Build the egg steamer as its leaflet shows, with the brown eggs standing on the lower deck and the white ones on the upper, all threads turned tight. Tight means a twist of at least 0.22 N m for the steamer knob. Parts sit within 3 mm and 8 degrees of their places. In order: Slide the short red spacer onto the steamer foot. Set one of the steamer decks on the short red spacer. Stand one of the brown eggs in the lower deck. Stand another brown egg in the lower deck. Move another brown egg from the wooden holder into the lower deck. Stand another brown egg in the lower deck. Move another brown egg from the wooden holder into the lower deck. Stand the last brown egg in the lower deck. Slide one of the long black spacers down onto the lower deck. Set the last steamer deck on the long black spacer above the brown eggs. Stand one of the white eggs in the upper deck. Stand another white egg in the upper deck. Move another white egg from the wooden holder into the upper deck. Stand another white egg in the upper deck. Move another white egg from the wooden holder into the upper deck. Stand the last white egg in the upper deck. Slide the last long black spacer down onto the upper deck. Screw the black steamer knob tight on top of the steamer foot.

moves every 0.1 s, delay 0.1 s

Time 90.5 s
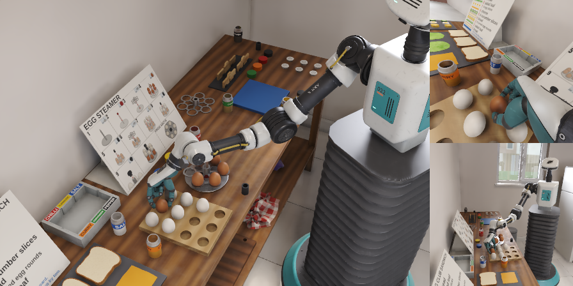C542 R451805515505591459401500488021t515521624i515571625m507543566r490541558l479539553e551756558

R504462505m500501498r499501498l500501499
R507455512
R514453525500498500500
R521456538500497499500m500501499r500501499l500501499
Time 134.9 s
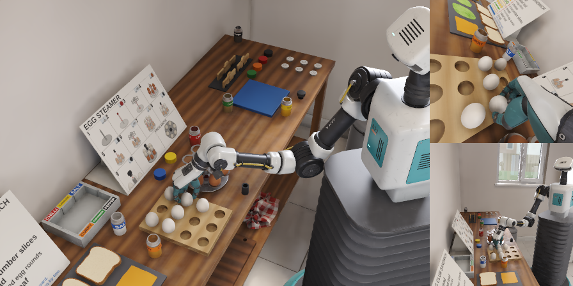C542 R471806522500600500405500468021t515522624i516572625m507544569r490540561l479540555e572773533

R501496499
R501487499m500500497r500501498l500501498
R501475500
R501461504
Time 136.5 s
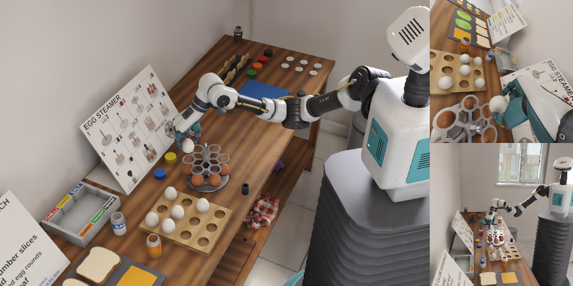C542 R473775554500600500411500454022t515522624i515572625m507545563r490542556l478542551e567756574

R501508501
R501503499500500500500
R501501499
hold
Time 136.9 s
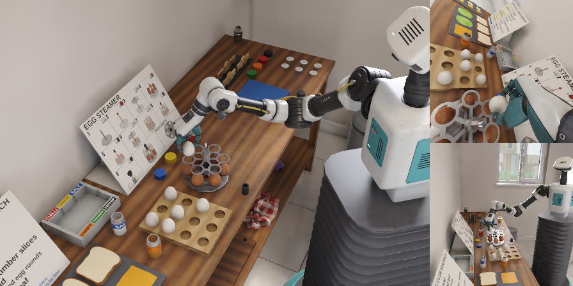C542 R473779555500600500412500453022t515522624i515572625m507545563r490542556l478542551e568757574

hold
hold
R501506499500500499500
R500514499
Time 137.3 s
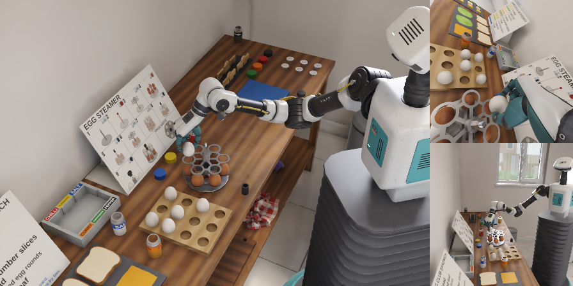C542 R473779555500600500412500453022t515522624i515572625m507545563r490542556l478542551e568757574

R500515499500500499500
R501512499501500499500
R501509499
R501506499500500500500t500510498i501489498
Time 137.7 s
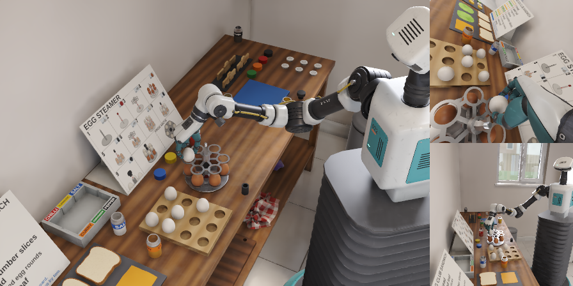C542 R472786555502600501412502453022t515522624i515572625m507545563r490542556l478542551e568759571

R501502500t500504500i500496500
Rt500499500i500501500
Rt500497500i500503500
Rt500495500i500505500
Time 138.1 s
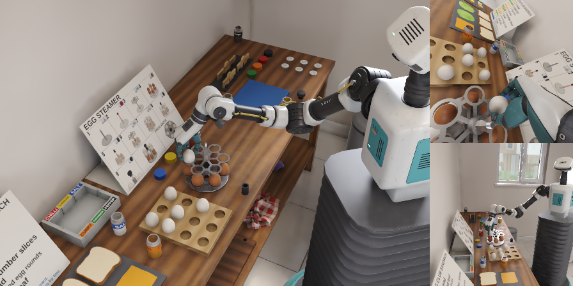C542 R472787555502600500412502453024t515520624i515573625m507545563r490542556l478542551e569759570

Rt500494500i500506500m500499505r500500503l501498502
Rt500496500m500498507r500499504l500499503
Rm500499509r500498507l501498505
Rm500500506r500500504l500499503
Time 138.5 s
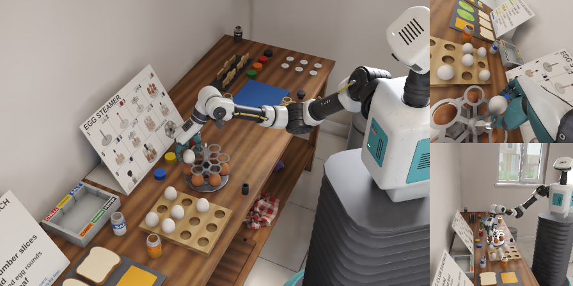C542 R472787555502600500412502453032t515514624i515579625m507543568r490542559l478541553e569759570

Rm500501504r500500503
Rr500500502l500500502
Rr500500502
Rm500500501r500500502
R501496499l501500502
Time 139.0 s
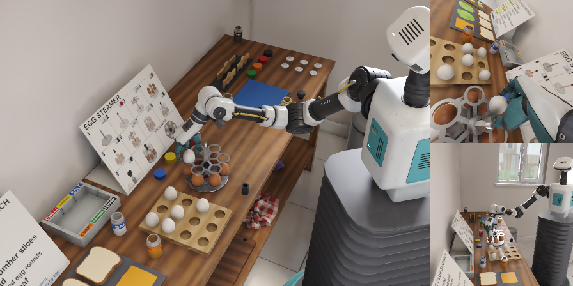C542 R472787555502600500412502453033t515514624i515579625m507544573r490541564l478540558e569759570

R501487499r500499501
R501477499r500499501
R501473497
R500475493
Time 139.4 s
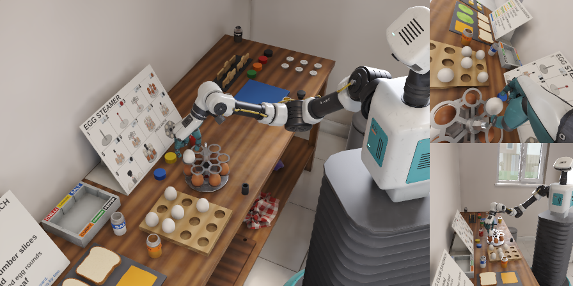C542 R472781555502600501412502453033t515514624i515580625m507544574r490540566l479539559e568758572

R496481481
R493489467t500499500i500501500
R490498453
R488503444500500501500
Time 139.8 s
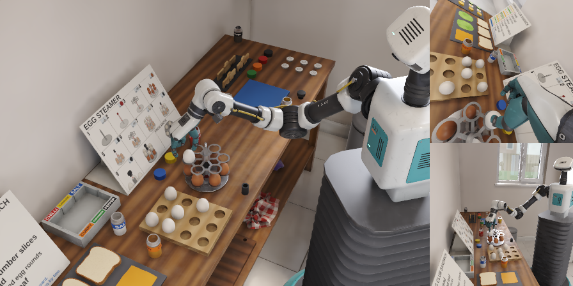C542 R470775545502600500412502453033t515514624i515580625m507544574r490540566l479539559e563759564

R487506440
R487507440
R488507444
R489507449
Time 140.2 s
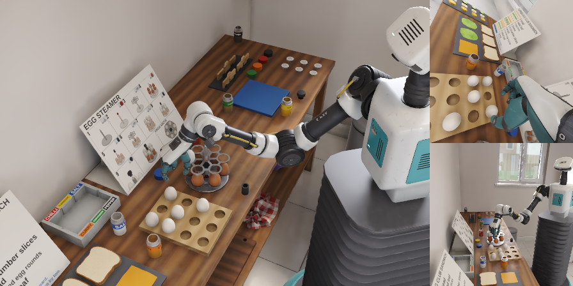C542 R464779519501600500412501453034t515513624i515580625m507544574r490540566l479539559e556763536

R491508458500500501500
R493507466
R495507475
R497507481500500501500
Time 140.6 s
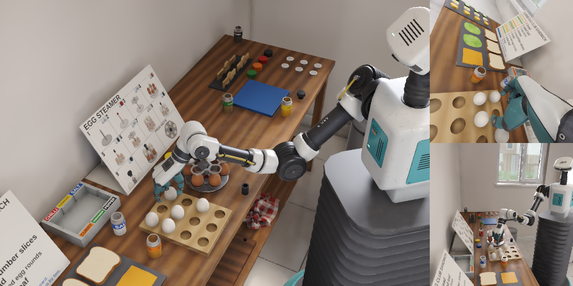C542 R459783501501600500412501453034t515513624i515580625m507544574r490540566l479539559e554760517

R498506488
R499504493
R500502496
R501501498
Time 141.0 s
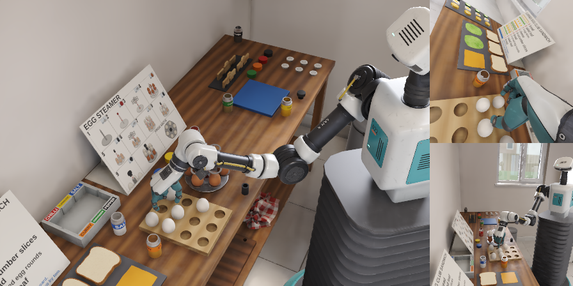C542 R458786498500600500412500453034t515513624i515580625m507544574r490540566l479539559e554760515

hold
hold
hold
R501508494
R501519490
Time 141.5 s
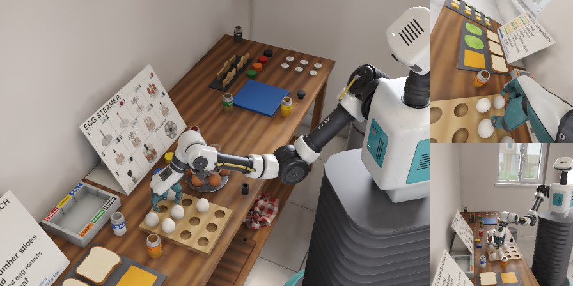C542 R458786497500600500412500453034t515513624i515580625m507544574r490540566l479539559e555760515

R501529490
R500533493
R501531496
R502523499
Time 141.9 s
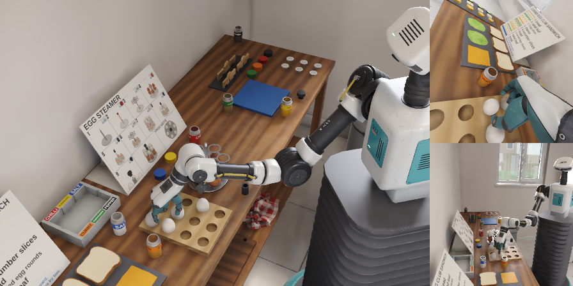C542 R458798494500600500412500453034t515513624i515580625m507544574r490540566l479539559e557761513

R501513499
R501506499
hold
hold
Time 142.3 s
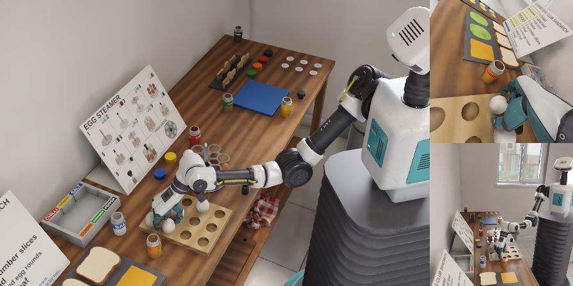C542 R458806494500600500412500453034t515513624i515580625m507544574r490540566l479539559e557762513

Rt500505500i500495500
hold
Rt500505500i500495500
Rt500504500i500495500
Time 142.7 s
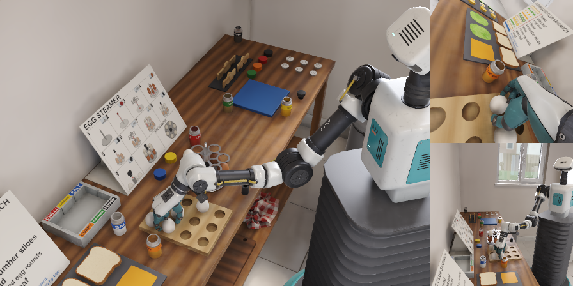C542 R458806494500600500412500453029t515516624i515577625m507544574r490540566l479539559e558762513

Rt500504500i500495500
Rt500504500i500494500
Rt500504500i501500500
Ri501494499
Rt501509498i502489497m500500497r500500497l500500498
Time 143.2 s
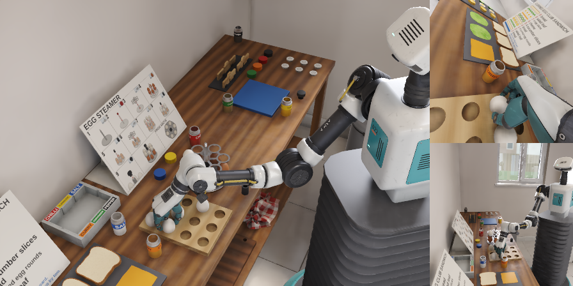C542 R458806494500600500412500453023t515521625i515574626m507544574r490540566l479539559e558762513

Rt501513497i502484496
Rm500500497r500500497l501500497
Rt501514497m500500497r500500497
R501498500m500500497l501501498
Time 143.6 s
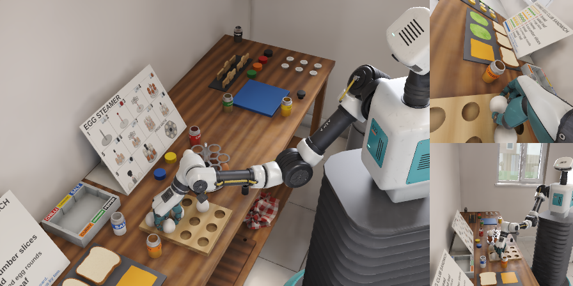C542 R458806494500600500412500453021t515521624i516572625m507544571r490540563l479540557e558762513

Rm500500497r500500497l500500498
hold
Rm500500497r500501497l500500498
hold
R501498500m500500497r500501498l500501498
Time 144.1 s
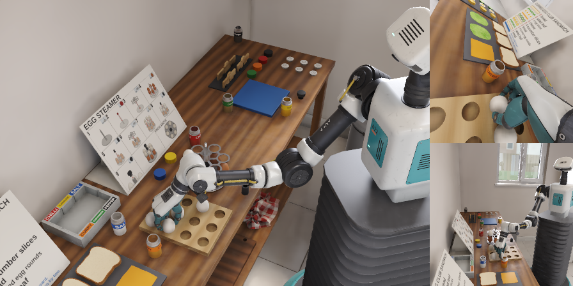C542 R458806494500600500412500453021t515522624i516572625m507544567r490540559l479540554e558762513

hold
R501498500m500501498r500501498l500501498
hold
hold
R501486500r500502499
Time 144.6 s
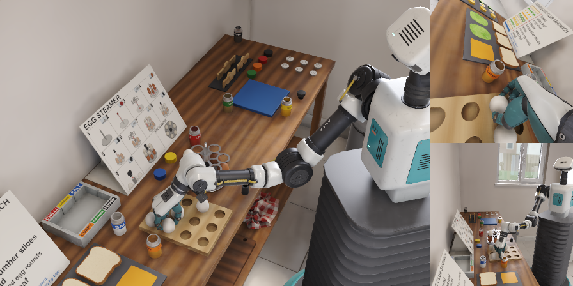C542 R458806494500600500412500453022t516522624i516572625m507545563r490542556l478541551e557762513

R502474501
R503467504
R507465511
R513465526
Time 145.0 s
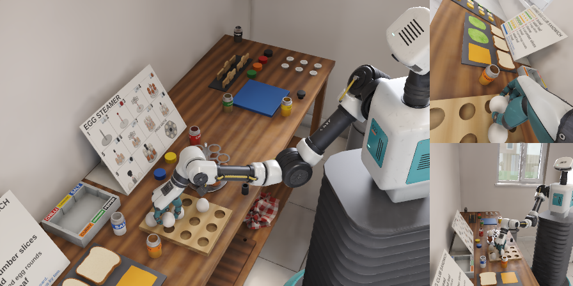C542 R459798495500600500412500453022t515521624i516572625m507545563r490543556l478541551e557762514

R520467541
R525470551
R527472555
R526476554
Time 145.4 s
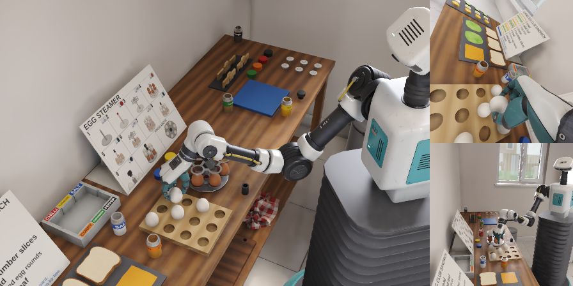C542 R467782514499600500412499453022t515521624i516572625m507545563r490543556l478541551e561767532

R525479552
R522484545
R518490536
R514497528
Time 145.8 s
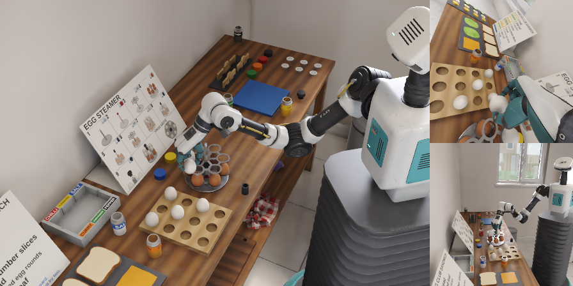C542 R476775533499600500412500453022t515521624i516572625m507545563r490543556l478541551e566766553

R511503519
R506507509500500500500t502514497i501486497m500500499l500501500
R503508503
R501505500
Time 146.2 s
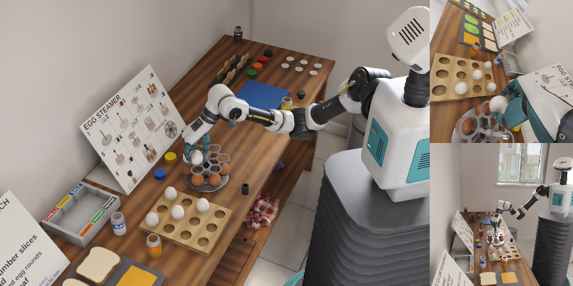C542 R480777542500600500412500453022t516521624i515572625m507545563r490543556l478542551e572763567

R501502500
hold
hold
R501498499
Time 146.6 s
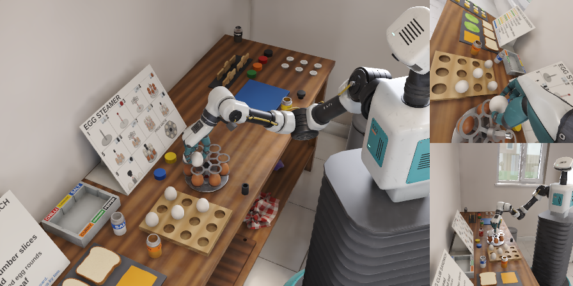C542 R481779543500600500412500453022t517522624i515572625m507545562r490543556l478542551e573763567

hold
hold
hold
R501506498502500499500
R500513498503500498500
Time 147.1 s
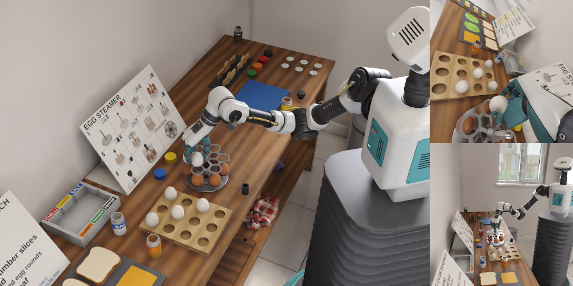C542 R481779543500600500412500453022t517522624i515572625m507545562r490543556l478542551e572764566

R500514498
R501512499502500500500
R501509499501500500500t500513497
R501506499t500510498i502489498
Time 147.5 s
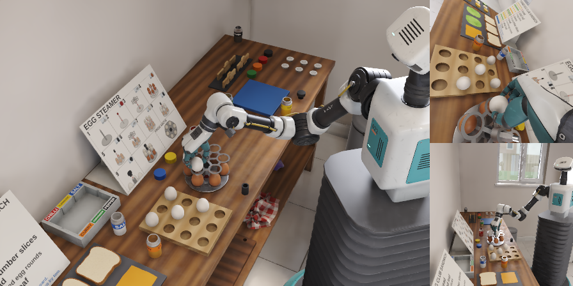C542 R480786542502600504412503453022t517522624i515572625m507545562r490543556l478542551e573766562

R501502499t500503500i501496500
Rt500499500i500501500
R501498499t500497500i499503500
Rt500496500i499505500
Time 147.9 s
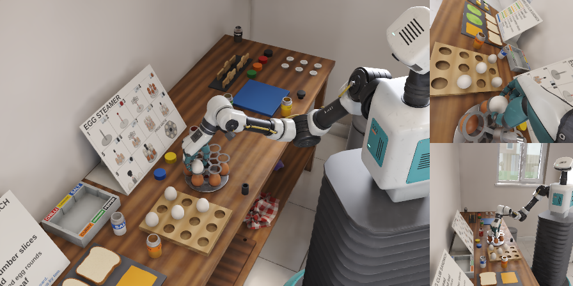C542 R480787542502600503412503453023t516520624i515572625m507545562r490543556l478542551e574767562

Rt500494500i500506500m500499505r500498504l501498502
Rt499496500m500499506l501497504
Rm500500506r500498507l500499504
Rm500500506r500499504l500499503
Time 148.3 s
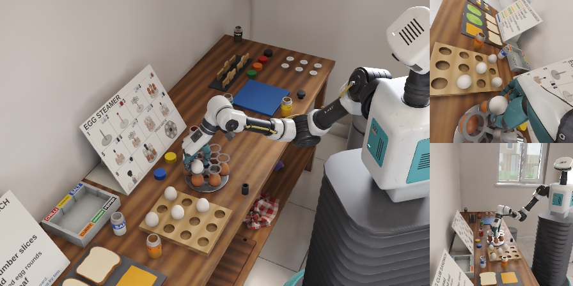C542 R480787542502600503412503453031t516515624i515579625m507544566r490542559l478540553e574767562

Rm500500506r500500504
Rr500500502l500500502
Rr500500502l500500502
Rr500500502
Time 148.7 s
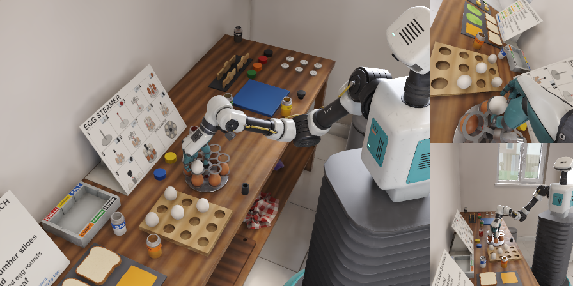C542 R480787542502600503412503453032t515514624i515579625m507544574r490541564l478540557e574767562

R501496499l501500502
R501486499r500499501
R501476499
R499473497501499500500l500500501
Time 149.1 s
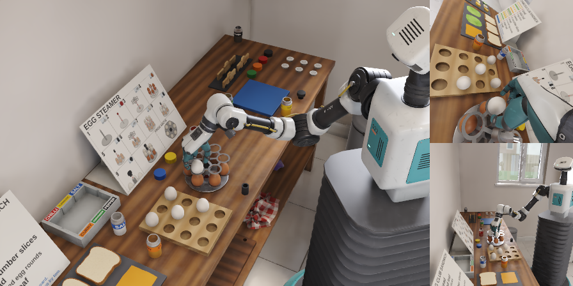C542 R480784542502600503412503453032t515514624i515579625m507544574r490540566l479540559e573766563

R495475492502499501500
R486483481504498503500
R477492469507495505500t500499500i500501500
R468501457509493506500
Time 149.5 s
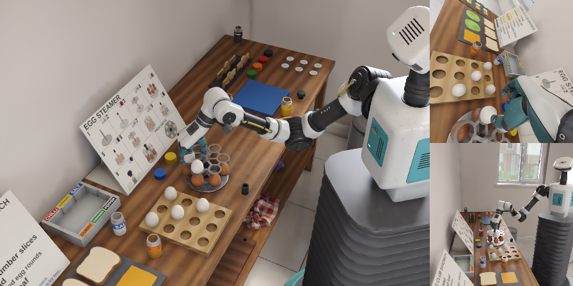C542 R476776537498600508413502451032t515514624i515579625m507544574r490540566l479539559e566765556

R462506449511493508500
R462509448512493509500
R465510452511493509500
R470510459509494508500
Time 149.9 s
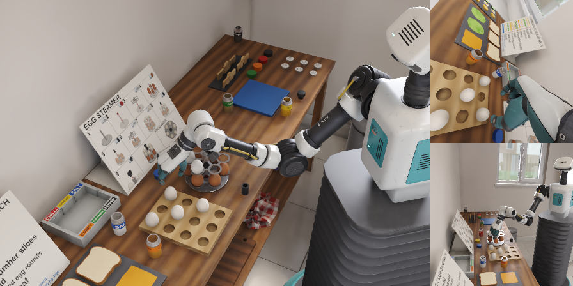C542 R459779517487597522418502442034t515513624i515580625m507544574r490540566l479539559e557763526

R475509467507495507500
R481509475506496506500
R487509481504497505500
R493508488502498503500
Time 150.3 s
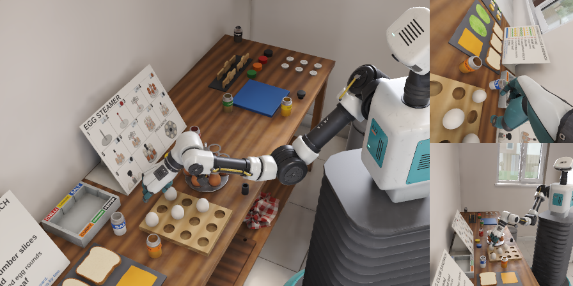C542 R448784503476592530423501436034t515513624i515580625m507544574r490540566l479539559e553757511

R496506493501499502500
R498503496
R500502498
hold
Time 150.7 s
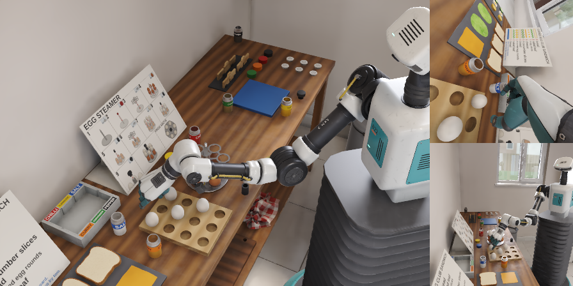C542 R446786501474592531423500436034t515513624i515580625m507544574r490540566l479539559e552757510

hold
hold
R499508498
R497519496501500501500
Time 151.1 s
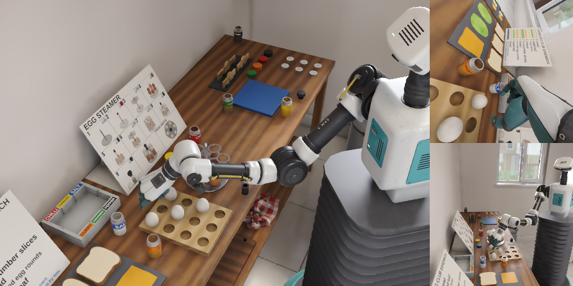C542 R446787501474591531423500436034t515513624i515580625m507544574r490540566l479539559e553757510

R498530496
R499535497
R500530499
R500521499
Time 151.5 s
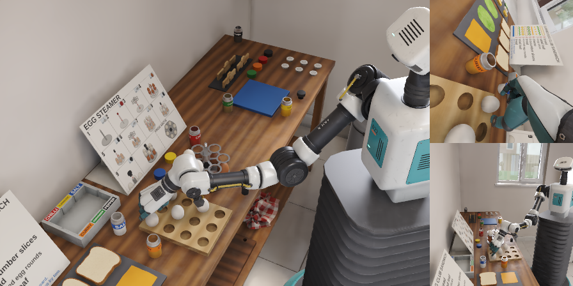C542 R445801500474591532423500436034t515513624i515580625m507544574r490540566l479539559e553757510

R501512499
R502505499
hold
R501499499
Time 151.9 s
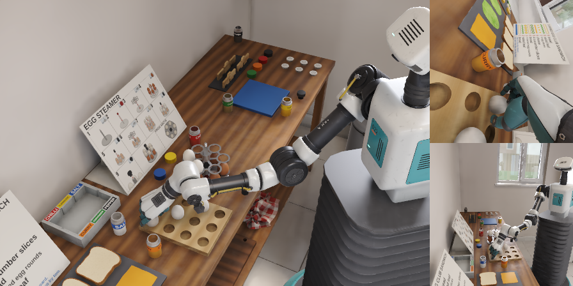C542 R444806500474591532423500436034t515513624i515580625m507544574r490540566l479539559e553757510

Rt500505500i500495500
hold
R501498500t500505500i500495500
Rt499504500i500495500
